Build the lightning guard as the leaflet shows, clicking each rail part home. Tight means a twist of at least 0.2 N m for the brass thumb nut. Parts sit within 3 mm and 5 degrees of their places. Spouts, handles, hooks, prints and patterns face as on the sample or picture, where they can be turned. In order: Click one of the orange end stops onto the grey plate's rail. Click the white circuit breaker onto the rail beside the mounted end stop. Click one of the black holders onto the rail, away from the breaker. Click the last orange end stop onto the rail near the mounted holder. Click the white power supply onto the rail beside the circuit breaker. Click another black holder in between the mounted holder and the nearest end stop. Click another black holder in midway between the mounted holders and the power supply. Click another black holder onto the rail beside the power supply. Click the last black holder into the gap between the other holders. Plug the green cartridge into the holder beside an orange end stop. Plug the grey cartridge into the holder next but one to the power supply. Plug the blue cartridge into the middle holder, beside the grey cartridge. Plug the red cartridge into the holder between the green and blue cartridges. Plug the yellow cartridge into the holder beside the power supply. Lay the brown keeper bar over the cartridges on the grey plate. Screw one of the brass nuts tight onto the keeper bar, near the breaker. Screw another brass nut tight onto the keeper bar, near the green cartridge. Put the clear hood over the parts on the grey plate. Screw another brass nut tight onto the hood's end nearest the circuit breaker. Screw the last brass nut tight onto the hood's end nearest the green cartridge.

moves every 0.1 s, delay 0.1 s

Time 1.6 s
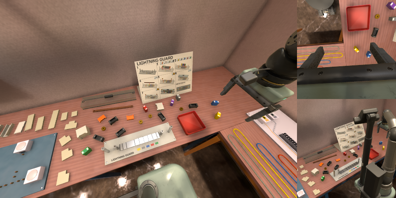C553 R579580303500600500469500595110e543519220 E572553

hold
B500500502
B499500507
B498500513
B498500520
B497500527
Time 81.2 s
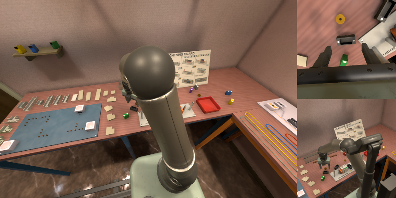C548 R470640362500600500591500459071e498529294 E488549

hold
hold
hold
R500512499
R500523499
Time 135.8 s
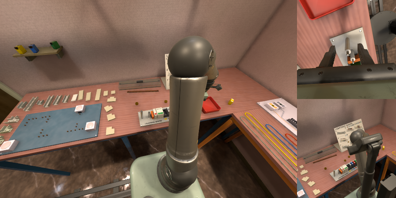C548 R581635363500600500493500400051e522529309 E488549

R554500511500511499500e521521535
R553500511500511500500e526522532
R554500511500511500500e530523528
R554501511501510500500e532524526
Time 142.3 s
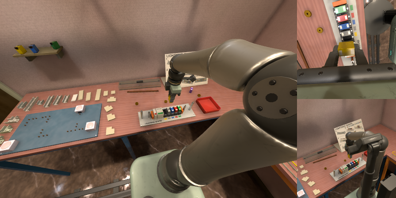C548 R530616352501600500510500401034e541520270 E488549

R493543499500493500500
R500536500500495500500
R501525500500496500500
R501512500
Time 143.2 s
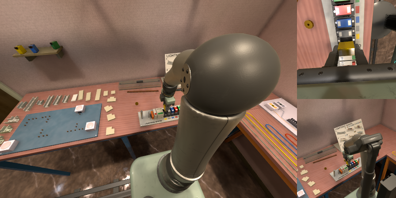C548 R526635351501600500521500402034e522520280 E488549

R499514500
R499518500
R500517500
R500513500
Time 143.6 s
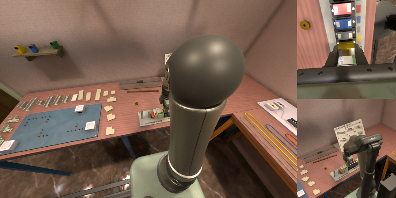C548 R526641351502600500521499402034e517522284 E488549

R500509500
R500508500
R500509500e491503507
R500511500e490504508
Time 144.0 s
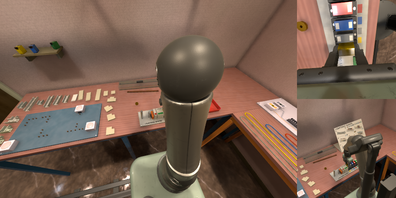C548 R526645352501600500521500402034e513523288 E488549

R500514499e490505510
R500516499500500500500
R500517499
R501514499
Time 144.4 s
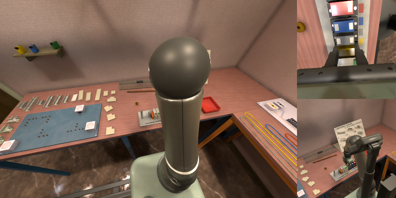C548 R526647352501600500521500402035e510524291 E488549

R500512499
R500506499
R500500499
R500498499
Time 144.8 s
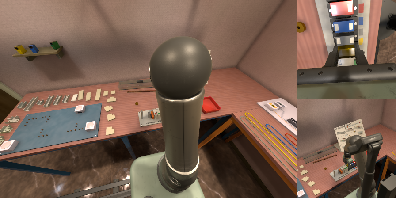C548 R526647352501600500521500402034e511524290 E488549

hold
hold
R500498499500500500511
hold
hold
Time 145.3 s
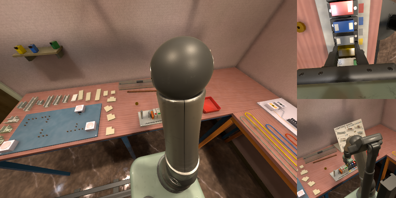C548 R526647351501600500521500402046e511524289 E488549

hold
R500499501
R500491500
R500482502
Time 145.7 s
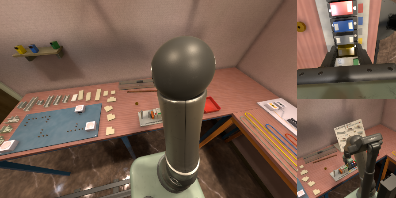C548 R526647351501600500521500402045e511524289 E488549

R496476511500501500500
R492477523500503500500
R488486536500503500500e474510520
R485496546500503500500
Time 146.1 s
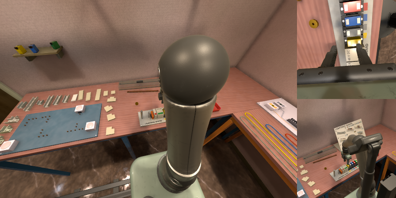C548 R524636359501600501518500402045e514522286 E488549

R483502551500503500500
R484503550500503501500
R483504550500503501500e477525538
R483504550500503500500e479527537
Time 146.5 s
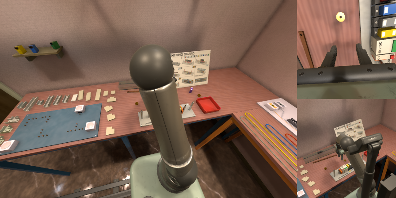C548 R516637380501600500514500401045e500531302 E488549

R483503549501503500500e484528535
R484503549501503500500e488528535
R484505548500503500500e492530535
R485507545501503501500e495530533
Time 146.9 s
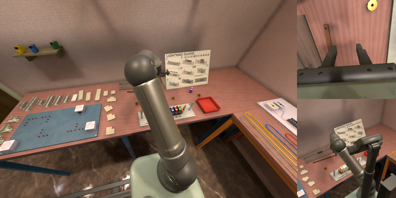C548 R509638402501600499510499400045e492544318 E488549

R490510532501503501500
R494511519
R497507508501501500500
hold
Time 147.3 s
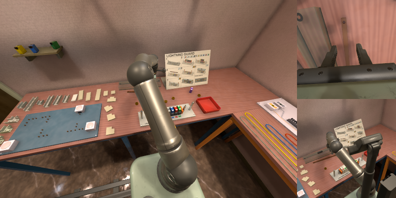C548 R505642414500600499506499400045e490554330 E488549

hold
R501500500
hold
hold
R492505500500500500484
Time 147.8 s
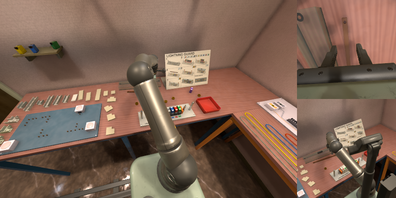C548 R505643414500600500506500400045e490555330 E488549

R482510499
R474515499
R471517499
R469518499
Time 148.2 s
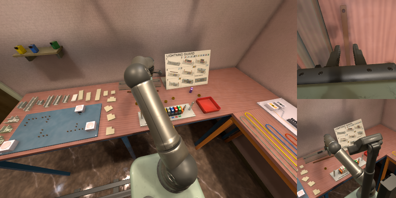C548 R498647414500600500506500400029e487557330 E488549

R471517499e485512500
R479515499e487511501
R488513499
R496510500
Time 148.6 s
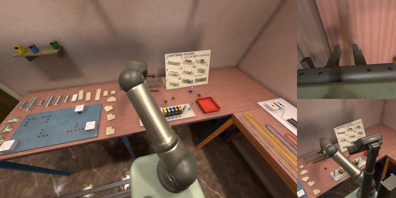C548 R486655413501600500506500400029e481562330 E488549

R499508500
R500505500
hold
hold
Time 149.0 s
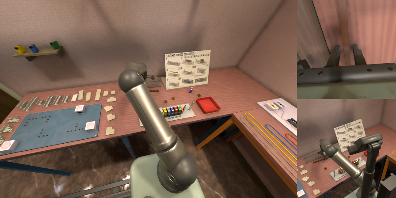C548 R485658413500600500506500400029e481563330 E488549

R500500500499500500470
hold
R500500500500500500500
hold
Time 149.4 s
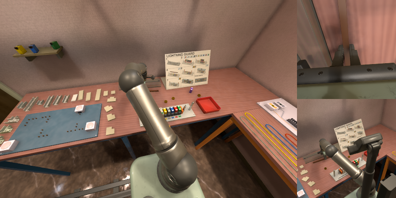C548 R485658413500600499506499400013e481563331 E488549

hold
hold
R500491500
R502482498
R510479486500498500500
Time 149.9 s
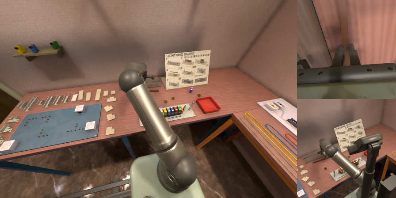C548 R485656413500600500506500400013e481563330 E488549

R519480473500497500500e506472478
R526482465500497500500e508468473
R529485462e512468473
R530487461499498500500e514470473
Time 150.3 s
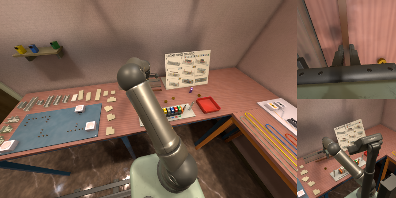C548 R492648403500600500509500400013e484551322 E488549

R530487461499497500500
R530487461500497499500
R529487461500497499500
R529487461e522476470
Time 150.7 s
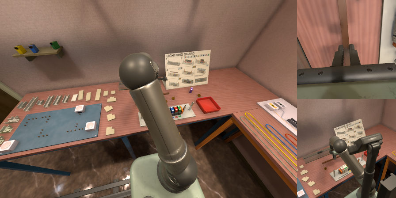C548 R506642386500600500513500401013e492538309 E488549

R529488461499498500500e524478470
R529487461499497500500e528479468
R530487462500497500500e532480467
R529490462500497499500
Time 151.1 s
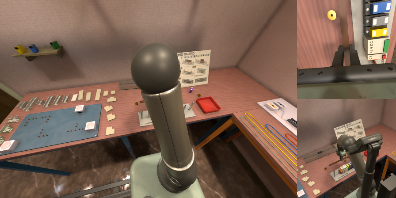C548 R519636369500600500517500401013e503527295 E488549

R526493465499498499500
R519499475499498500500
R512505485
R506505493
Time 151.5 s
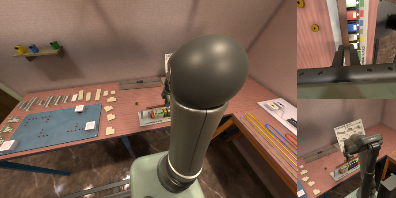C548 R529634355500600500521500402013e518521283 E488549

hold
hold
hold
hold
R500503500
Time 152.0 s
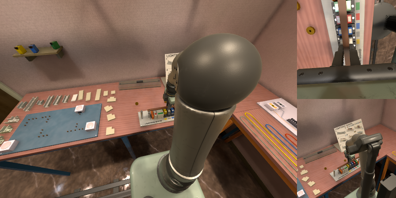C548 R531635353500600500521500402013e520521282 E488549

R500507500500499499500
R500508500
R500507500
R500507500
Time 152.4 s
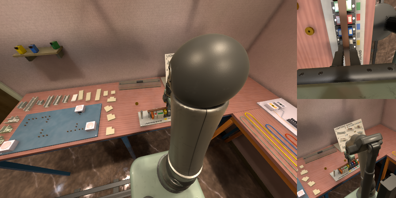C548 R531638353501600500522499402013e518522284 E488549

R499507500
R500506500
R500505500
R500505500
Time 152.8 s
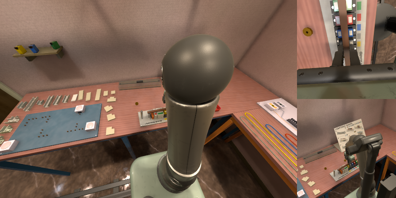C548 R531640353501600500522499402013e515522286 E488549

R500503500
hold
R500501500
hold
hold
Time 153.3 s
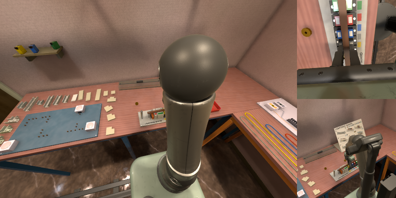C548 R531642353501600500522500402013e514523287 E488549

R500501500500500500511
hold
hold
hold
R501495500
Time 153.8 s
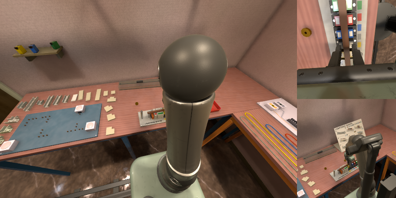C548 R531642353501600500522500402024e514523287 E488549

R500487500
R500484508500496500500
R501488522500490500500
R502496535500487500500e477511528
